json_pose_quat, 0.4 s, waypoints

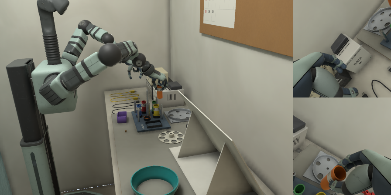R 566 -48 194, 6 26 -96, 98 -19 1, 21, tips 12 21 104, 20 55 105, 5 54 105, -8 36 46. L 471 192 197, 1 0 -100, -100 0 -1, 44, tips 12 -11 104, 20 -67 105, 5 -68 105, -8 -34 56. Base. Camera 280 -1307 620, 16 92 -35, 98 -18 -5
{"right": {"position": [0.566, -0.048, 0.194], "rotation": [0.079, -0.763, -0.632, -0.108], "gripper": 0.021, "thumb": [0.012, 0.021, 0.104], "index": [0.020, 0.055, 0.105], "middle": [0.005, 0.054, 0.105], "ring": [-0.008, 0.036, 0.046]}, "left": {"position": [0.471, 0.192, 0.197], "rotation": [0.005, -0.706, 0.708, -0.003], "gripper": 0.044, "thumb": [0.012, -0.011, 0.104], "index": [0.020, -0.067, 0.105], "middle": [0.005, -0.068, 0.105], "ring": [-0.008, -0.034, 0.056]}, "base": [0.000, 0.000, 0.000]}

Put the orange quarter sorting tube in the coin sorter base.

{"right": {"position": [0.494, -0.069, 0.191], "rotation": [0.070, -0.820, -0.558, -0.109], "gripper": 0.006, "thumb": [0.015, 0.039, 0.099], "index": [0.018, 0.045, 0.103], "middle": [0.005, 0.047, 0.102]}}
